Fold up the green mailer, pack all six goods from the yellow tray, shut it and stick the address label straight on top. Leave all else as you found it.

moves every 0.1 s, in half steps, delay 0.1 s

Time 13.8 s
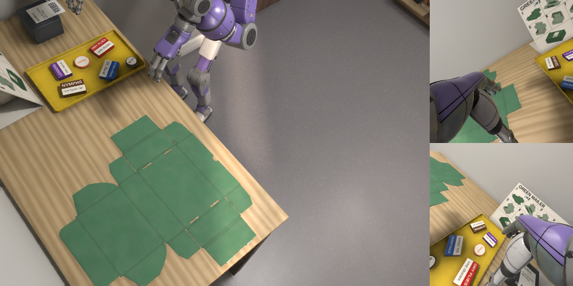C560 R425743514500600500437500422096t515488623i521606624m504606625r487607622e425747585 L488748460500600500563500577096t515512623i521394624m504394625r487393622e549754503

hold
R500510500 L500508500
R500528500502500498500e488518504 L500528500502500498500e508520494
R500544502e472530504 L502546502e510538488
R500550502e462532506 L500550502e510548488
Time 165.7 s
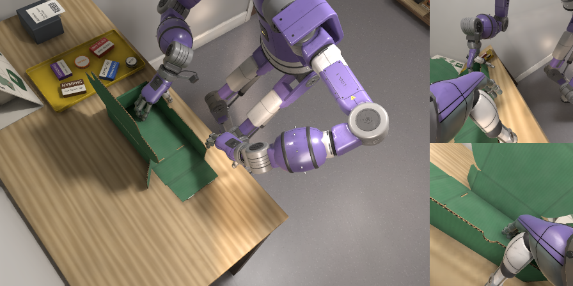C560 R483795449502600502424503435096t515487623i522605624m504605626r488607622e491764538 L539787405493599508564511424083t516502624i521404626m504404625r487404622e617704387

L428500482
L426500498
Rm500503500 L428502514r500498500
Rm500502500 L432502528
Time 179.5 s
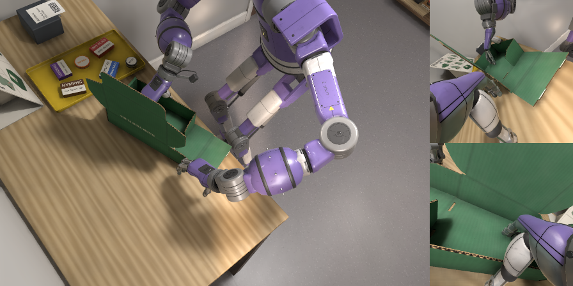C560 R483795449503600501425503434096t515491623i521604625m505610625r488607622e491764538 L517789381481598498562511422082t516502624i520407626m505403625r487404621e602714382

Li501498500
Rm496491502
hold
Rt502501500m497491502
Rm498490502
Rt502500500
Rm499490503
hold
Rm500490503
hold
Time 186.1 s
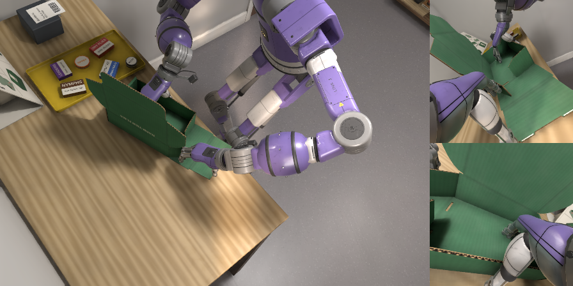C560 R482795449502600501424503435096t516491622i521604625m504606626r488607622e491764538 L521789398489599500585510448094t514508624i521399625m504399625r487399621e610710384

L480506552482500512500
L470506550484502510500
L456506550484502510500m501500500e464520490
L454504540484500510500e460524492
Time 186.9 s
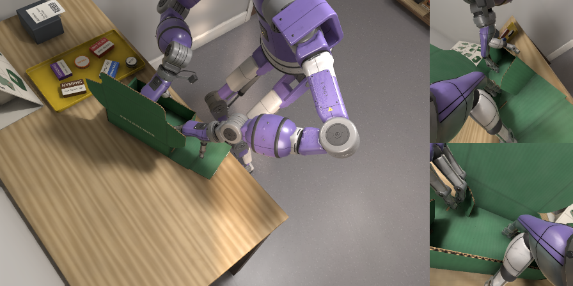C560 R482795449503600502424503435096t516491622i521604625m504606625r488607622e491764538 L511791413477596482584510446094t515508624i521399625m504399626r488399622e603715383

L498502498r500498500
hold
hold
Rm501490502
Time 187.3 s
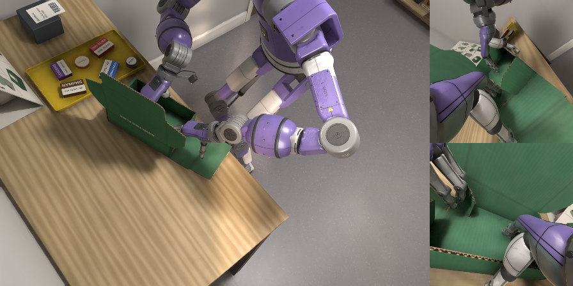C560 R482795449503600502424503435096t516491622i521604625m504606625r488607622e491764538 L511791413477596482584510446094t515508624i521399625m504399626r488398622e603715383

Rm501490503
Lr499498500
hold
Lr499498499
hold
Rm500490502 L486502500498500500500
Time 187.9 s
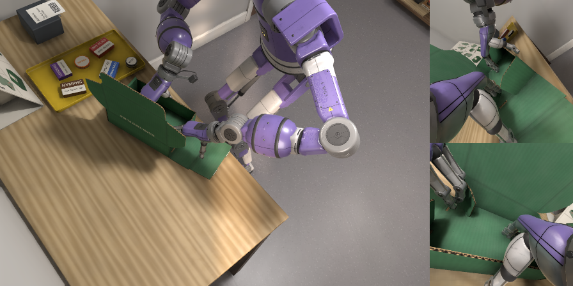C560 R482795449503600501424503435096t516491622i521604625m504606626r488607622e491764538 L511791413477596482584510446094t515508624i521399625m504399626r487398622e603715383

L468504502498500502500r500499500
R502516502 L460506502498498502500
R502510502m500491501 L464504498
R502508502 L472500492500504500500
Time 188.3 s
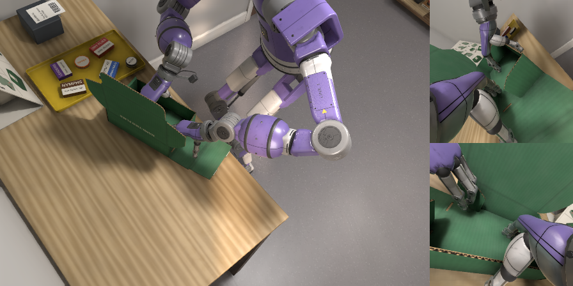C560 R482795449503600502424503435096t516491622i521604625m504606626r488607622e491764538 L504791413476595481584510446094t515508624i521399625m504399626r488398622e599718382

R502508502 L478500482500510500500r499500500
L480500476500514500500
L478502474500516500500
Rm500493501 L474502474500518500500
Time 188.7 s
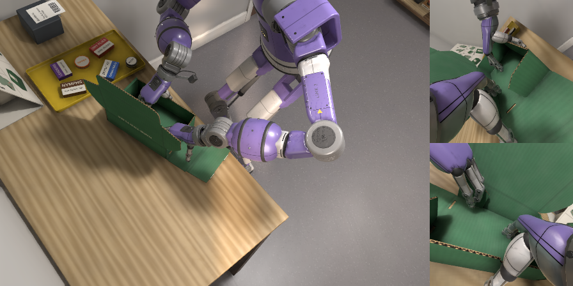C560 R482795449504600503424505435096t516491622i521604625m504604626r488607622e491764537 L500791410475595483579510439094t515508624i521399625m504399626r489398622e595718382

Rm500494501 L474502472500518500500
Rt499498501 L472500474500516500500r498500500
Rt499497501 L472500476500516500500r497500500
Rm500496502 L470500476500518500500
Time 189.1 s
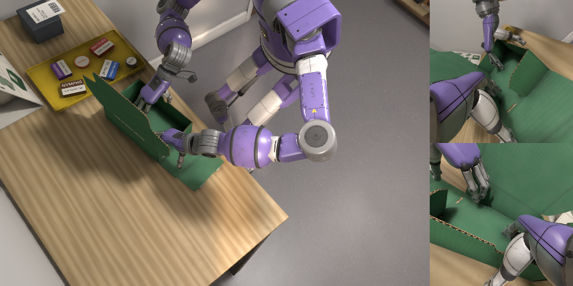C560 R482795449504600503424505435096t516490623i521604625m504604625r488607622e491764537 L494791405472595486570510429094t514508624i521399625m504399626r488398621e590717381

Rt500499500 L472502478500516500500
L478502486500512500500
Rm499495501 Lr498501500
hold
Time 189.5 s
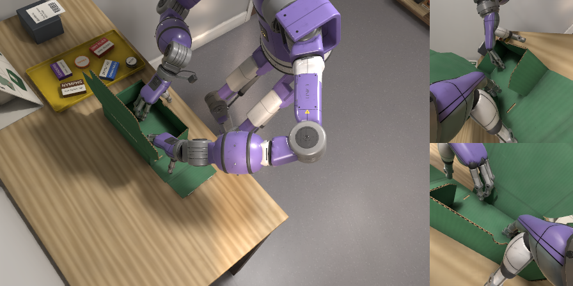C560 R482795449504600503424505435096t516488623i521604625m504606626r488607622e491764537 L489791401471595490561510422094t514508624i521399625m504399626r487398621e584720381

L500500498
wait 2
Rm500494501
Lr499501500
hold
Rm500494501
Lr499501501
L500502498
R502514504 L522500494502496496500
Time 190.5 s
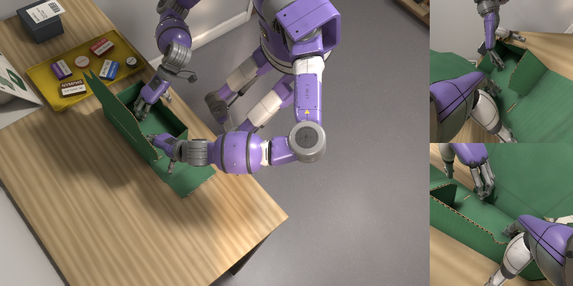C560 R482795449504600503424505435096t516488623i521604625m504607625r488607622e491764537 L489791401471595489561510422094t514508624i521399625m504399626r487398621e584720381

R502520504 L550496488506490492500
R504522506 L560494480508492490500
L552496470508498492500r501500500
L544498464510500492500
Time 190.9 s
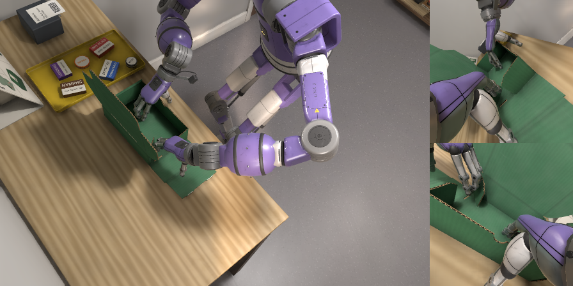C560 R482796449503600502424503435096t516488623i521604625m504607624r488607622e491764537 L499790398476597492565510425094t515508624i521399625m504399626r486399622e591717381

L542500464508500490500
L530500474506500492500
L512500490
hold
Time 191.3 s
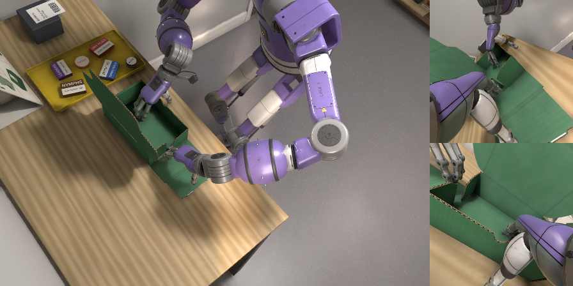C560 R482796449502600501424503435096t516488623i521604625m504606624r488607622e491764538 L507790392481598497566511426094t514508624i521399625m504399626r487399622e596716381

Rm499494503
hold
hold
Li499499500m500506500r500501500
Lt500501499i497498499m500529493r500519499
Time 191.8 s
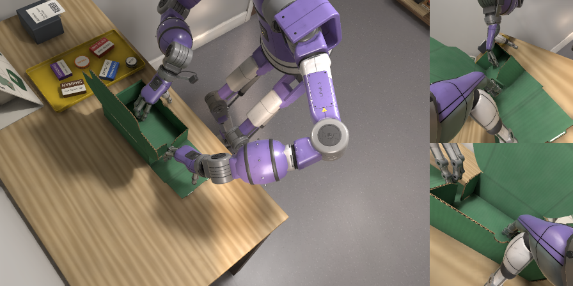C560 R482796449502600501424502435096t516488623i521604625m504606625r488607622e491764538 L507790392482598497566510425094t514508624i521399625m504399626r487399622e597716381

Lt500503499i495497499m501551472r501546485
Lt500504499i495497499m502547457r502555460
Lm503527461r502539449
Lm502506478r502516463
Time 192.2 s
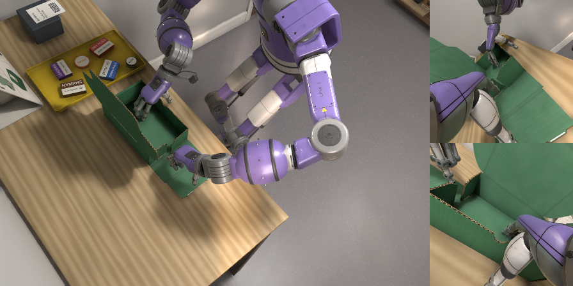C560 R482796449502600501424502435096t516488623i521604625m504606625r488607622e491764538 L507790392482598497566510425072t514511623i516396624m506453591r489453595e597716381

Rm500495503 Lt501500500m500503493
Lm500501495r501501494
Lr500499496
R502520504 Lr500499497
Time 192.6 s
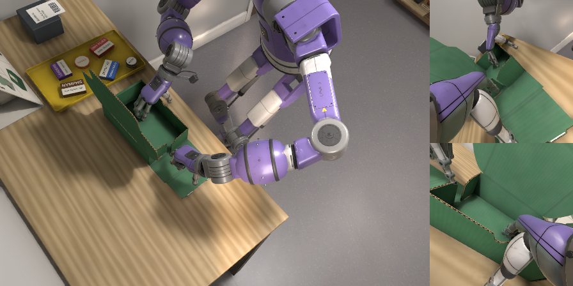C560 R482795449502600501424502435096t516488623i521604625m504606626r488607622e491764538 L507790392481598497566510425071t515512623i515394624m506457576r490460568e597716381

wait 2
Rm500495502
hold
Lt500492502i500509502
L502502496504500498500t500487501i500515502
L506504492506500498500t500485500i500516497
Rm500496501 L506504490508500496500t500489496i500512492
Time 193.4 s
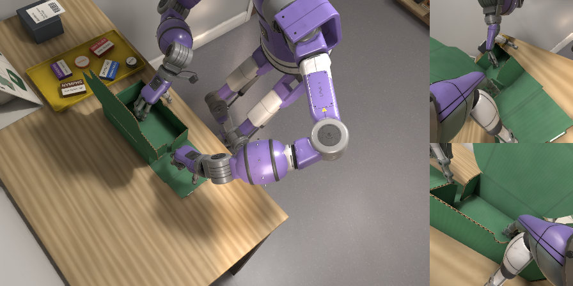C560 R482795449502600501424502435096t516488623i521604625m504606626r488607622e491764538 L508790392482598498566511426060t515505625i515403625m506457575r490460566e596716381

L506504490508500496500t500491490i500511485
L506504492508500496500t500488483i500506489
L508504492508500496500t500492487i500504492
L508504490508500496500t500495492i501502496
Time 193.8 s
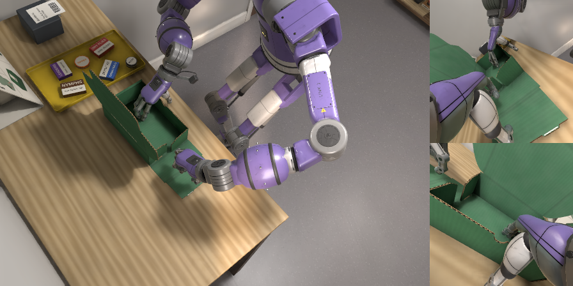C560 R482796449502600501424502435096t516488623i521604625m504606625r488607622e491764538 L509790390484599504566514426036t516489615i515420612m506457575r490460566e596717382

L506504490508500496500t499499500i500503499m500500499e492496498
L506504490508500496500t500495500i501506498m500500497r500500497
Rm501496502 L506504490506500498500t500500499i500500499m500499500r500501500
L510508490504500498500m500500501r500500501
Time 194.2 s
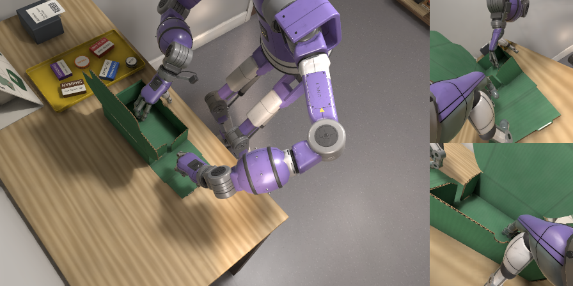C560 R482796449502600501424502435096t516488623i521604625m504606625r488607622e491764538 L511791388487599510567516427029t515484609i516423609m506457574r490459565e595717381

L512510486504500498500
L512512484
L512512484
L514512484
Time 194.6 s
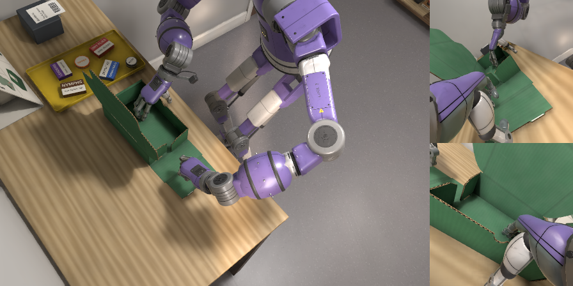C560 R482796449502600501424502435096t516488623i521604625m504606625r488607622e491764538 L514793386488598513567518428030t516484607i516422608m506457575r490460566e595717381

L512512484
L506508490
hold
Rm500496503
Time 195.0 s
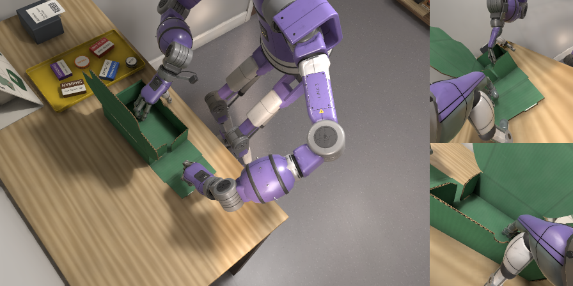C560 R482796449502600501424502435096t516488623i521604625m504606625r488607622e491764538 L517795383488598513567518428030t516484607i516422608m506457575r490460566e595718382

hold
hold
Rm500496502
hold
hold
hold
hold
hold
Rm500497501
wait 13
L498514498
Rm500497502 L498524498
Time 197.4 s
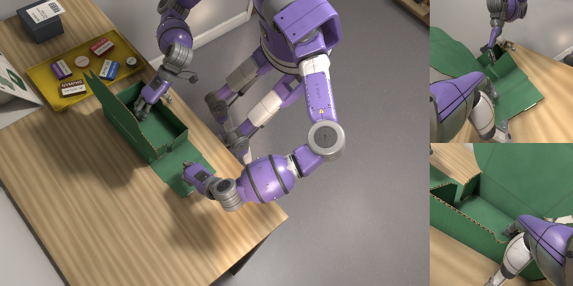C560 R482796449502600501424502435096t516488623i521604625m504606625r488607622e491764538 L517795383488598513567518428030t516484607i516422608m506457575r490460566e595718382

L498524500
L498516500
L494510504
L490504508
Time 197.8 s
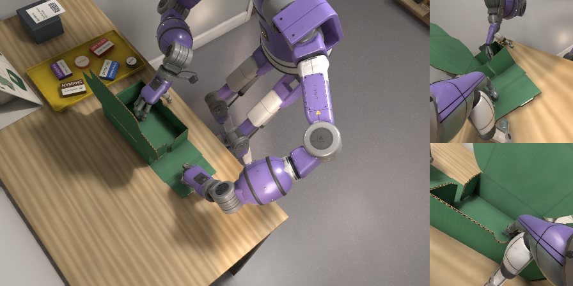C560 R482796449502600501424502435096t516488623i521604625m504607625r488607622e491764538 L517799383488598513567518428030t516484607i516422608m506457575r490460566e594720382

L488502514
L486502516
L490502508
L492500504
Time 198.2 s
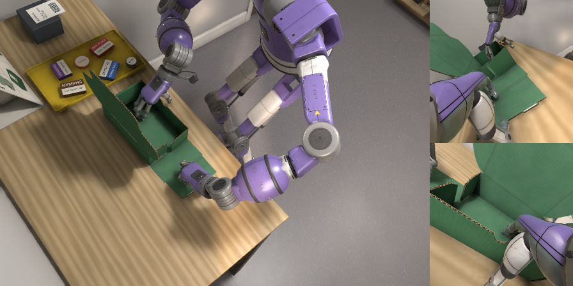C560 R482796449502600501424502435096t516488623i521604625m504607625r488607622e491764538 L515799385488599512567517428032t516486607i516422608m506457575r490460566e593720382

L494490504504502504500
Rm501496503 L494476504510502508500t499498499
L492468506512500510500t499497499
L490464510514500512500t499496499
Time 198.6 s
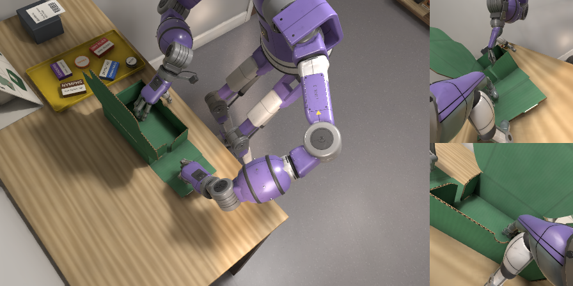C560 R482795449502600501424502435096t516488623i521604625m504606625r488607622e491764538 L514796386485597517566522428032t516487608i516422608m506457575r490460566e594720382

L486462512514500514500
L484462514516500512500
L482464516516500512500t500496499
Rm502496501 L480468520516500514500
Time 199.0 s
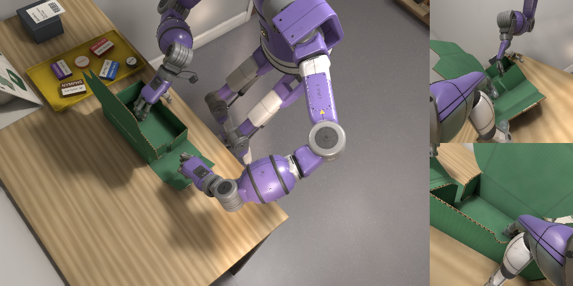C560 R482795449502600501424502436096t516488623i521604625m503607626r488607622e491764538 L512788388476594526563535431031t516485607i516422608m506457575r490460566e596719382

L480474520514502512500t500497499
Rm502496501 L482480516512502510500
L488488510
hold
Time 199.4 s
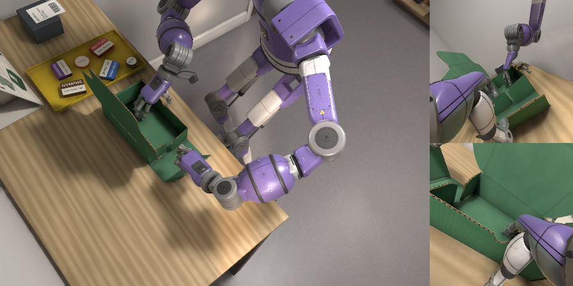C560 R482796449502600501424502436096t516488623i521604625m504607625r488607622e491764538 L509782392469589534560546434028t516483606i516422608m506457575r490460566e596720382

Rm502496502 L498502502502500502500
Lt499500500
Lt500501500
hold
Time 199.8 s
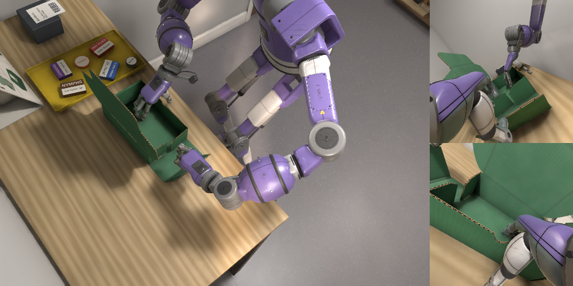C560 R482796449502600501423502436096t516488623i521604625m504607625r488607622e491764538 L509782392468588534559547435028t515482606i516422608m506457575r490460566e596720382

Lt500501500
Rm502495502 Lt500501500
Lt500501500
Lt500501500
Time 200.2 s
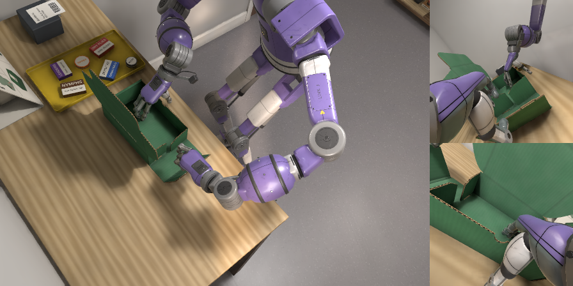C560 R482796449502600501423502436096t516488623i521604625m504607625r488607622e491764538 L509782392468588534559547435029t515484607i516422608m506457575r490460566e596720382

hold
Lt501501500
hold
hold
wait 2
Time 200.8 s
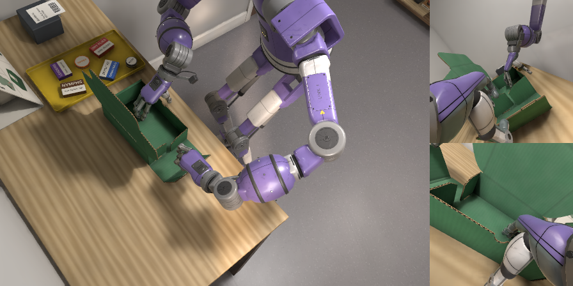C560 R482796449502600501423502436096t516488623i521604625m504607625r488607622e491764538 L509782392468588534559547435031t516485607i516422608m506457575r490460566e596720382

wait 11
Lt500499500
hold
hold
Lt501500500
hold
Rm501495503 Li500499501
Lt501502504i500496507m500500506r500501502
Lt501509513i501486515m499494525r499501518
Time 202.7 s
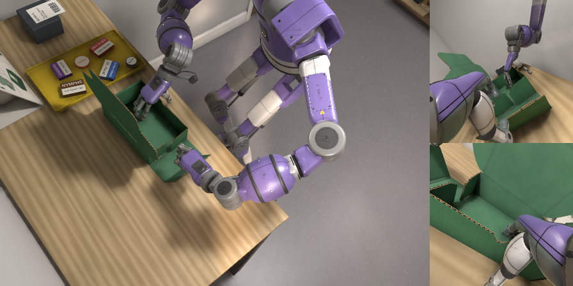C560 R482796449502600501423502436096t516488623i521604625m504607625r488607622e491764538 L509782392468588534559547435030t516484607i516422608m506457575r490460566e596720382

Lt499519516i502478515m498470544r498485543
Lt499522511i504479508m499445542r498453552
Lt495517504i503493503m500445526r498439536
Rm502495502 L498500498t498509500i502500501m499469507
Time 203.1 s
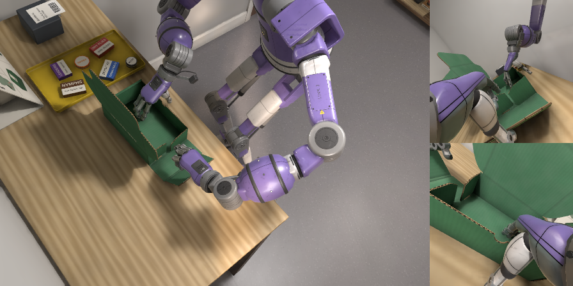C560 R482795449502600501424502436096t516488623i521604625m504606626r488607622e491764538 L508782392468588535559547435074t516503623i519397624m506432619r488446610e596720382

Lt501504500i502499500m499485500r500478500
Rm502495501 Lm499493499r500488498
Lt502501500
hold
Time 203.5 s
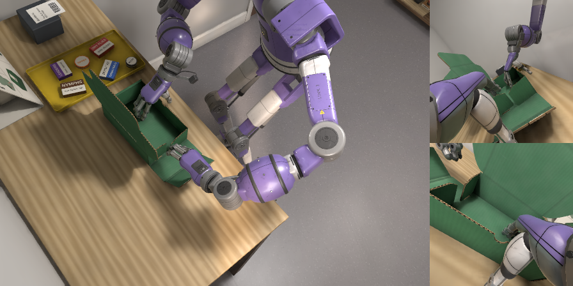C560 R482795449502600501423502436096t516488623i521604625m504606626r488607622e491764538 L508782392468588535559547435096t515514622i521395624m504396626r488398623e596720382

Lt501499500
hold
hold
Lt500499500
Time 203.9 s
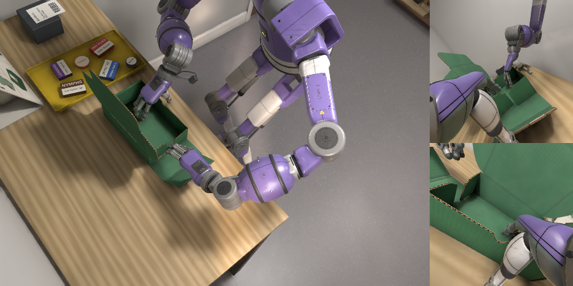C560 R482796449502600501423502436096t516488623i521604625m504607625r488607622e491764538 L508782392468588535559547435096t516513623i521394624m504394625r487393622e596720382

hold
L504510494506500504500t499489502i500505501m500505500r500505500
L516526486516500514500t499492502i500510501m500510500r500510500e498536508
L516534486522500520500t499485503i500504501m500502500r500505500e496560516
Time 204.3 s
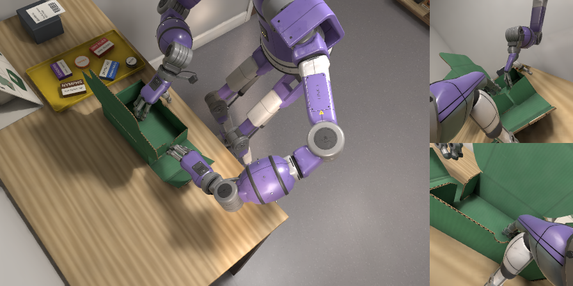C560 R482796449502600501424502436096t516488623i521604625m504607625r488607622e491764538 L509783391466586538558551436096t516508623i521398625m504396625r487396622e596721382

L502526500526498522500t500474502i499510503m500506501r500502500e492570522
L486510514522498520500t501465499i499514503m500507501r500503500e490560522
L478496524516500516500t501470497i499516502m500509500e494542518
Rm501495503 L476482524510500508500t500519498i500496497m500501499e500522510
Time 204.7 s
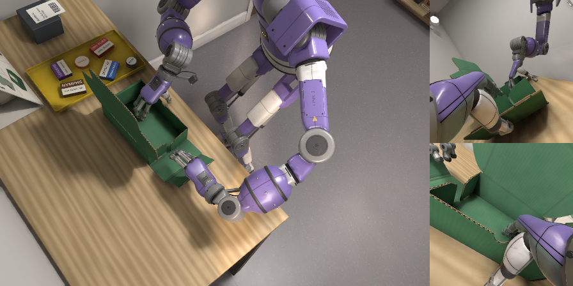C560 R482796449502600502423502436096t516488623i521604625m504606625r488607622e491764538 L509786393453572551549569447056t516480625i520412628m504405626r487402622e595734387

L480474522t499532498e508510506
L482468518t499535497e510502502
L486460512t500520496e512494500
L484454514498500500500e514492498
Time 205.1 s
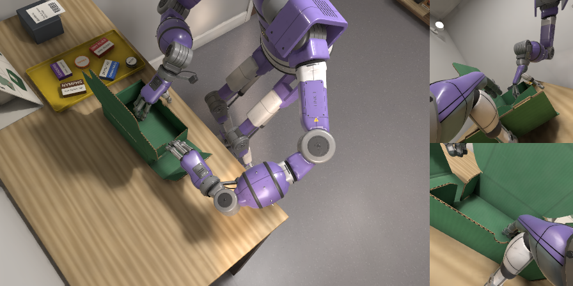C560 R482795449502600501423502436096t516488623i521604625m504607626r488607622e491764538 L505780397451570553547572449089t515509623i521405625m504405625r487404622e596737388

L476452524496500498500t500503499e510494498
L468452534494500494500t500497501e504500500
L460454542494500494500t500493502e494506502
L454462546494500494500t500491502
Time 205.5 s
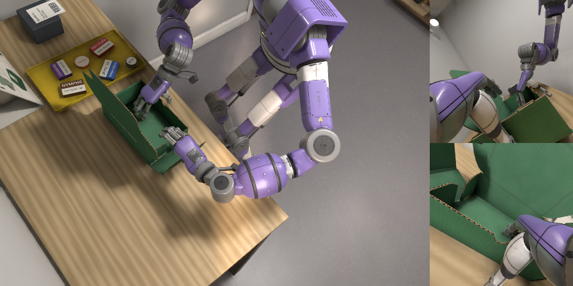C560 R482795449502600501423502436096t516488623i521604625m504606626r488607622e491764538 L499769403454573550549568446096t515515621i521404625m504404625r487404622e598735388

L454472546494500494500t500490502
Rm502494501 L454480546496500496500t500491502
L454486548t500492501
L474490526t500498501i500495500m500495500r500495500
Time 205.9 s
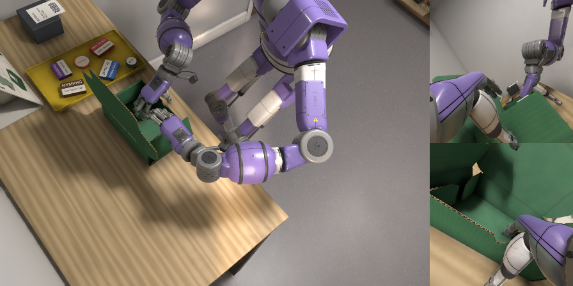C560 R482796449502600501423502436096t516488623i521604625m504606625r488607622e491764538 L489763413457577547552564443087t515506623i521404625m504404625r487404622e593736387

L512492484502500502500t500500501m500494500
L542492452504500504500t500502501
Rm501495502 L550492440504500504500r500498500
L550492440504500504500
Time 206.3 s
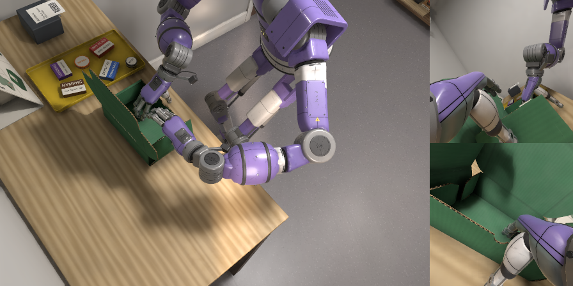C560 R482796449502600502423502436096t516488623i521604625m504606625r488607622e491764538 L493761409455575548551566445092t515507624i521399625m504399625r487399622e594736387

L550492438504500504500e530496504
Rm502495503 L550496438504500502500t500501500e522512510
L550506436504500502500e512526514
L552516432504500502500e506526514
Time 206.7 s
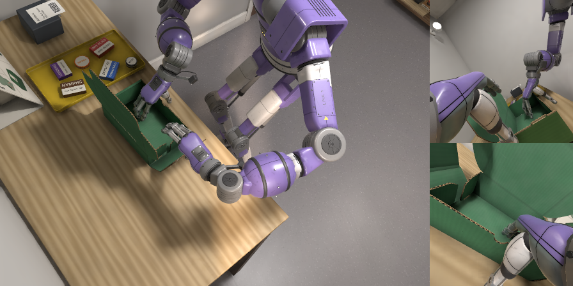C560 R482796449502600501424502436096t516488623i521604625m504607625r488607622e491764538 L505759396453573550549569447093t515507625i521399625m504399625r487398622e601735388

L552520430504500502500e500516508
L542516442502502502500e494510504
L520508472
Rm501494502
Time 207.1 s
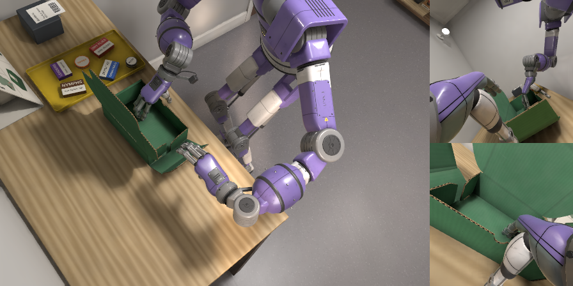C560 R482795449502600501423502436096t516488623i521604625m504607625r488607622e491764538 L515762384452571552548571448094t515507624i521399625m504399625r487398622e601739390

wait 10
Rm502495502
hold
hold
hold
hold
hold
hold
Rm501495501
hold
hold
hold
hold
hold
Rm501495503
hold
hold
hold
